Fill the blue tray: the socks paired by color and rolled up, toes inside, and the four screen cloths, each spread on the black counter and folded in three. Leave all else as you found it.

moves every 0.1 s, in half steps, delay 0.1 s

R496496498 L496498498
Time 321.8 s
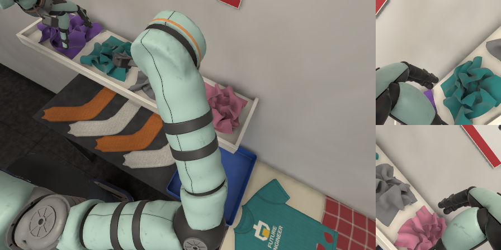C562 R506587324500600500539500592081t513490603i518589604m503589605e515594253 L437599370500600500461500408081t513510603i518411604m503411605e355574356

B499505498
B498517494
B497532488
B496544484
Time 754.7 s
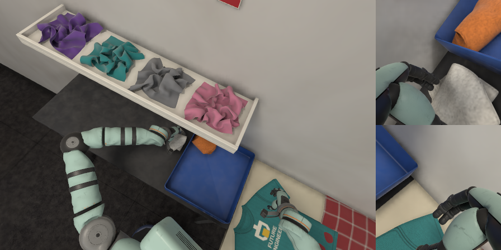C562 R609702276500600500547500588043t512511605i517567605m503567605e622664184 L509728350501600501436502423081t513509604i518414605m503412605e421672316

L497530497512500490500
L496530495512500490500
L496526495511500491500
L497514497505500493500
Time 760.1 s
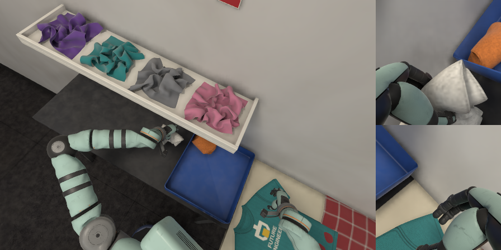C562 R609702276500600500547500588043t512511605i517567605m503567605e622665184 L507714349512599513435517426020t512476605i518444606m503444605e413669312

L501468473503508497500
L500462469503510497500
L500462469502510499500
L500464469502508499500
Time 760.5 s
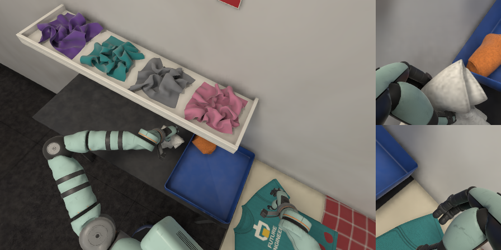C562 R609702276500600500547500588043t512511605i517567605m503567605e622665184 L507707343514598514430520431020t512476605i518444606m503444605e411667310

L503468469502510499500
L523476468502514499500e514488504
L541488465499518498500
L550494466500520500500
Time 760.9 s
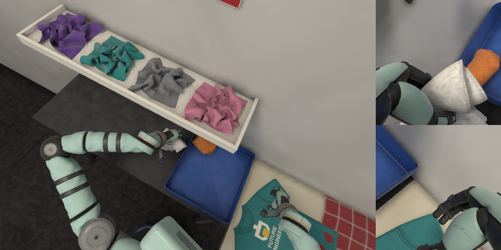C562 R609702276500600500547500588043t512511605i517567605m503567605e622665184 L511703337516598514425521438020t512476605i518444606m503444605e411665309

L550496466500520500500
L550496466499520498500
L549496464499522498500
L549494464502522499500
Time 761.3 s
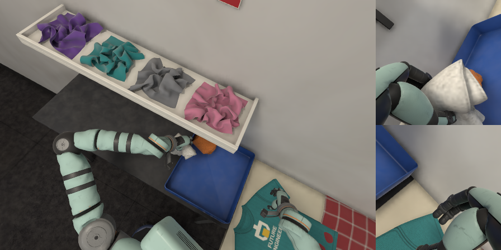C562 R609702276500600500547500588043t512511605i517567605m503567605e622665184 L522703330518598510416520450020t513476605i518444606m503444605e419665313

L550496466502520499500
L551504473500520500500
L550510479498520501500
L550514482498520501500
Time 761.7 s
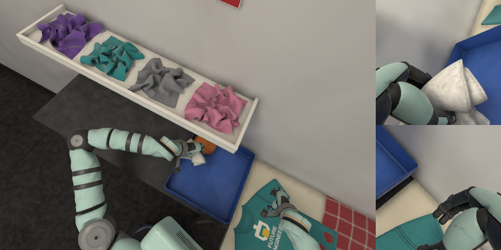C562 R609702276500600500547500588043t512511605i517567605m503567605e622665184 L535704323518598507408520466020t513476605i518444606m503444605e432666318

L548514483500520500500e550512513
L548514483500522500500e553510510
L548514483501520502500e553516510
L548516483500520503500e557520509
